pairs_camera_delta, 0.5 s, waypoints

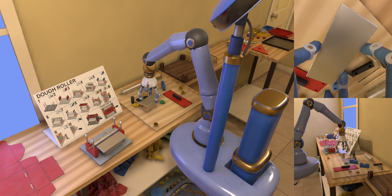R 14 -3 1399, 1 81 59, -77 -37 52, 70, tips 0 -49 147, 34 21 146, -34 20 146. Base. Camera 909, -1 -82 -58

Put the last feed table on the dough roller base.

position x=-23 y=-25 z=-46 rotation rx=-0.4 ry=-12.8 rz=-9.4 grip=-15 thumb thumb_x=+0 thumb_y=+13 thumb_z=-1 index index_x=-2 index_y=-8 index_z=-1 middle middle_x=+2 middle_y=-9 middle_z=-1 | base forward=+0 left=+0 turn_left=+0.0
